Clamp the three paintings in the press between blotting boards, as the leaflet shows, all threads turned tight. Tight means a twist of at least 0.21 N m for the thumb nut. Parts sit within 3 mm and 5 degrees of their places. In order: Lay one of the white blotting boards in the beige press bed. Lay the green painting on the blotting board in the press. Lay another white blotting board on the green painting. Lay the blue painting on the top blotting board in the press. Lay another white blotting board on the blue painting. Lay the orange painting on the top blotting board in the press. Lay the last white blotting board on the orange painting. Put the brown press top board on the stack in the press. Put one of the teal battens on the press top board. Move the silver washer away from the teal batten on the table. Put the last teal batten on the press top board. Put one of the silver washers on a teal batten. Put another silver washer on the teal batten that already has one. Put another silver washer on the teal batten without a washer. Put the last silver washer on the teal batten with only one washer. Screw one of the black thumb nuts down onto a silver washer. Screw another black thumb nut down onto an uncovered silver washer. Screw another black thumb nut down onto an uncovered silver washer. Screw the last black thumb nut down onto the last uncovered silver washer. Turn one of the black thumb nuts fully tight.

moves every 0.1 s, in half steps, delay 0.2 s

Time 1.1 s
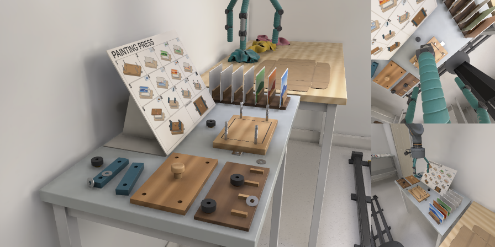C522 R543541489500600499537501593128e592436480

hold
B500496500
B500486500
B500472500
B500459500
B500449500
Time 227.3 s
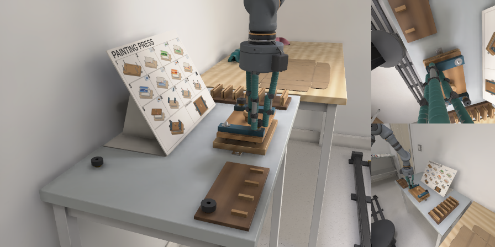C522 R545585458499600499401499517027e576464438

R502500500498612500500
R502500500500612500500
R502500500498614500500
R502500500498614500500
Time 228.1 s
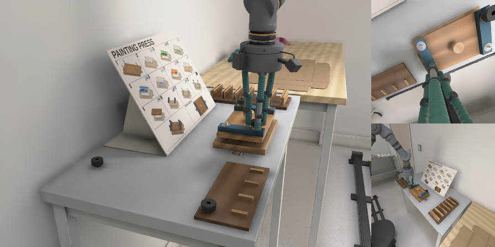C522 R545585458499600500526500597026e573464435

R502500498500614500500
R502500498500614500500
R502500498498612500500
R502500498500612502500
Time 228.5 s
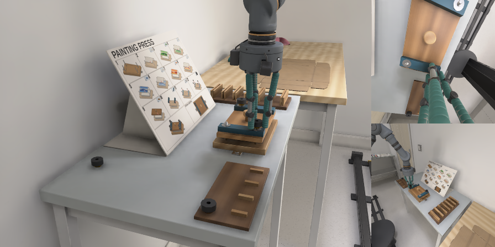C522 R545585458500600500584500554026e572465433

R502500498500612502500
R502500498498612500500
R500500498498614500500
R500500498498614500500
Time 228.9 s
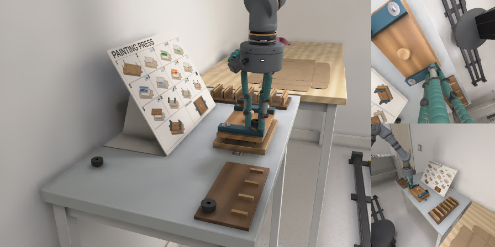C522 R545585458500600500594500465026e572466431

R500500498498612500500
R500500498500612500500
R500500498500612502500
R500500498498612502500
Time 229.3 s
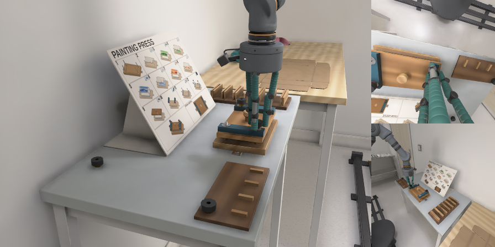C522 R545585458500600500537500407026e571467429

R500500498498612500500
R500500500500614500500
R500500500500606500500
R500500500500566500500
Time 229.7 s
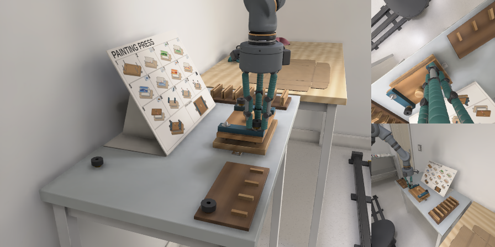C522 R545585458500600499456499410026e571468427

R500500500500524500500
hold
hold
R502500500500454502510
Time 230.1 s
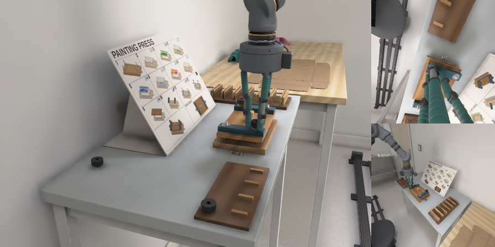C522 R545585458500600499424499435026e571468426

R502498500500408502507
R500498500500388500500
R498500500502386500500
R500500502502386500500
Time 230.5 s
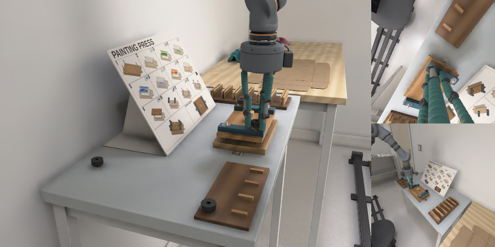C522 R545585458499600499458499409034e571467427

R502500500500388500500
R500500500500388500500
R500500500500388500500
R500500500500388500500
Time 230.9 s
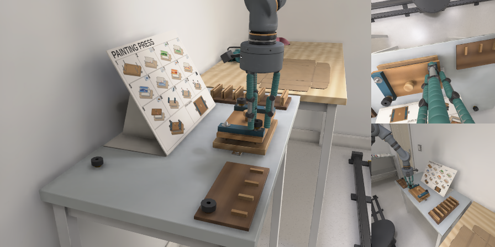C522 R545585458499600499540500408034e571466429

R500500500500388500500
R500500500500388500500
R500500500500388500500
R500500500500386500500
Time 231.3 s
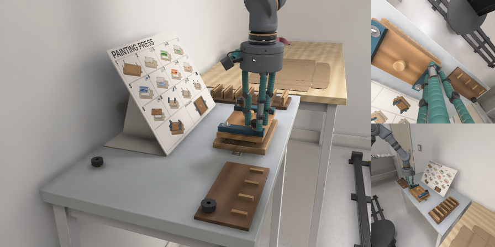C522 R545585458500600500595500468034e572465431

R500500500500386500500
R500500500500388500500
R500500500500388500500
R500500500500388500500
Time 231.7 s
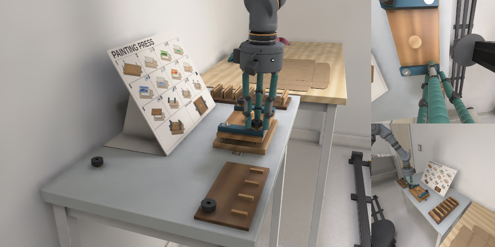C522 R545585458500600500592500540034e572465432

R500500500500388500500
R500500500500388500500
R500500500500388500500
R500500500500388500500
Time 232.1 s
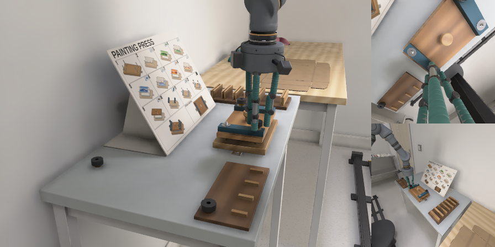C522 R545585458499600500533500595034e573464434

R500500500500388500500
R500500500500388500500
R500500500500388500500
R500500500500388500500
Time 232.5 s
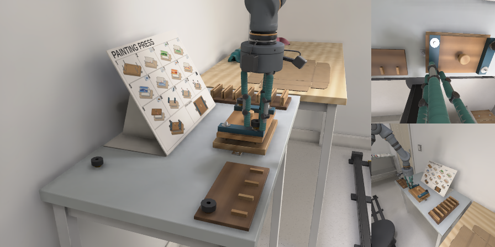C522 R545585458499600500443500582034e575464437

R500500500500388500500
R500500500500386500500
R498500500502386500500
R500500500502388500500
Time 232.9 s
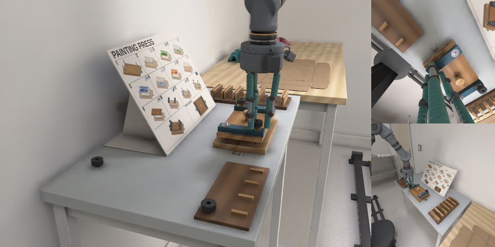C522 R545585458499600499401499513034e576465439

R500500500500396500500
R500500500500434500500
R500500500500476500500
hold
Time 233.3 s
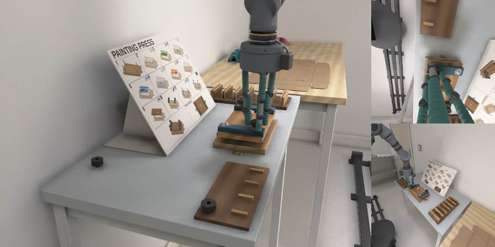C522 R545585458500600499420499440034e577465440

hold
R500500500500546500466
R500500500500592500500
R498502500500612500500
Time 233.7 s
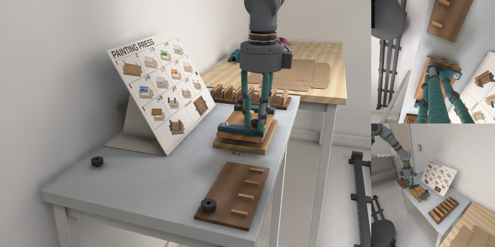C522 R545585458500600499421499439034e577465439

R500502500498614500500
R500500498498614500500
R500500498500612500500
R498500498500612500500
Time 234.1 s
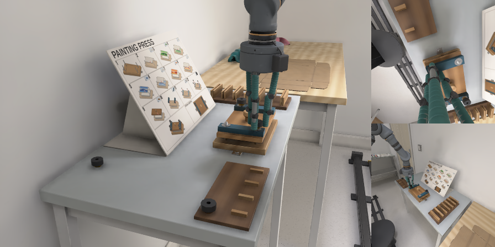C522 R545585458499600499401499517027e576465438

R498500498498612500500
R498500500498612500500
R498500500498612500500
R500500500498612500500
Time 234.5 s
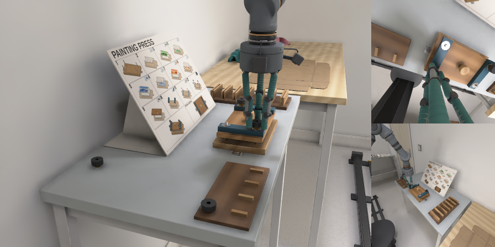C522 R545585458500600500446500584026e574464437

R500500500498614500500
R500500500500614500500
R500500500500612502500
R500500500500612502500
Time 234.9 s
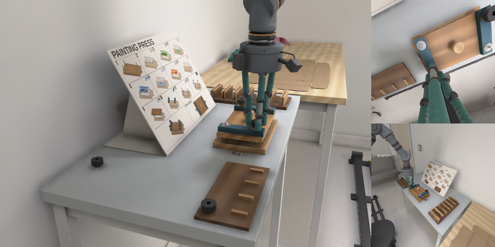C522 R545585458500600500526500597026e573464435

R500500500500612500500
R502500500500612502500
R502500500500614502500
R502500500500614500500
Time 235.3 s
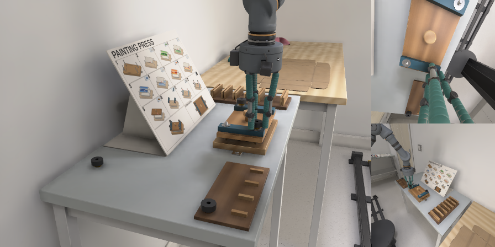C522 R545585458500600500589500546026e572465433

R502500500500612500500
R502500500500612500500
R502500500498612500500
R504500499498612500500
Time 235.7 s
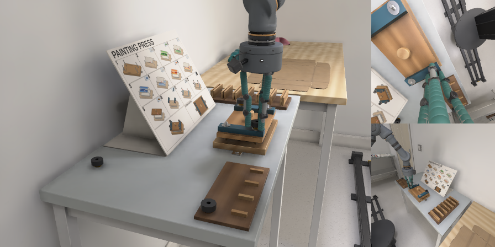C522 R545585458500600500594500465026e571466431

R504500499500612500500
R502500498500612500500
R502500498500614500500
R502500498500614500500
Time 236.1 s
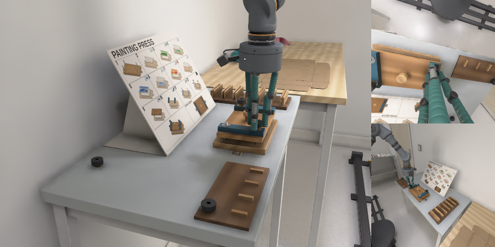C522 R545585458500600499537500407026e571467429

R502500498500612502500
R503500496500612502500
R503500496500604500500
R503500496498566500500
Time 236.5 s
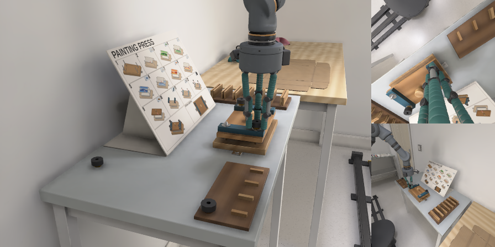C522 R545585458499600500456499410026e571468427

hold
R503500496500504500500
hold
hold
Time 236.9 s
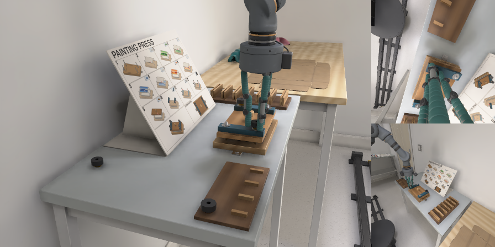C522 R545585458499600500425499434026e571468426

R500500500500500500500
hold
hold
hold
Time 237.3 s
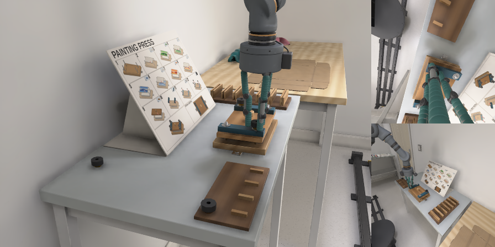C522 R545585458499600500424499435026e571468426

R500500498500452500510
R500500498500406500507
R501500496500388500500
R500500500500386500500
R500500500500386500500
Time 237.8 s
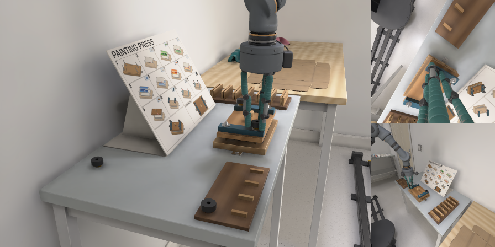C522 R545585458499600499459499409034e571467427

R500500502500386500500
R500500500500388500500
R500500500500388500500
R500500500500388500500
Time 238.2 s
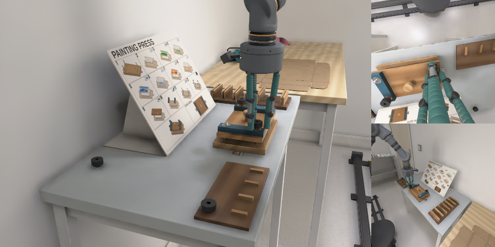C522 R545585458500600499541500409034e571466429

R500500500500388500500
R500500500500388500500
R500500500500386500500
R500500500500386500500
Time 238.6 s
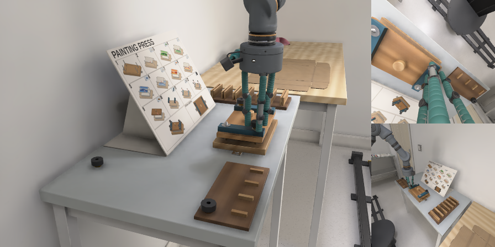C522 R545585458500600500595500468034e571466431

R500500500500388500500
R500500500500388500500
R500500500498388500500
R500500500498388500500
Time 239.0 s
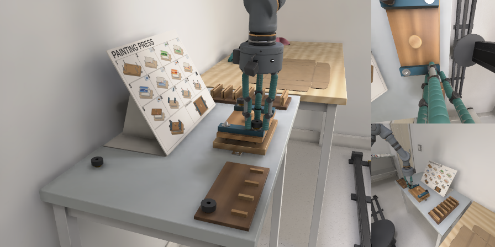C522 R545585458500600500587500549034e572465433

R500500500500388500500
R500500500500388500500
R500500500500388500500
R500500500500388500500
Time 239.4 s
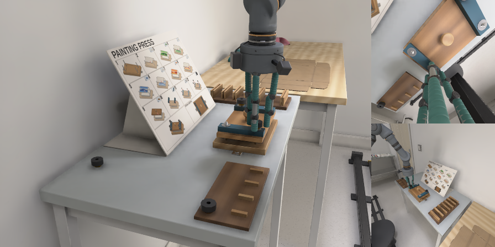C522 R545585458500600500522500598034e573464435

R500500500500388500500
R500500500500388500500
R500500500500388500500
R500500500500386500500
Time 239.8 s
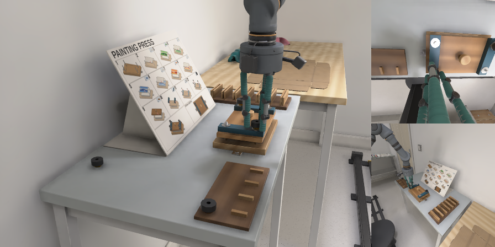C522 R545585458500600500451500587034e574464436

R500500500500386500500
R500500500500388500500
R500500500500388500500
R500500500500388500500
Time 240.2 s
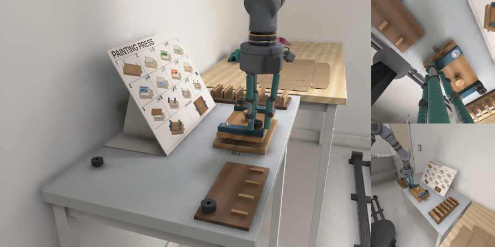C522 R545585458500600500401500512034e576465439

R500500500500396500500
R500500500500434500500
R500500500500476500500
hold
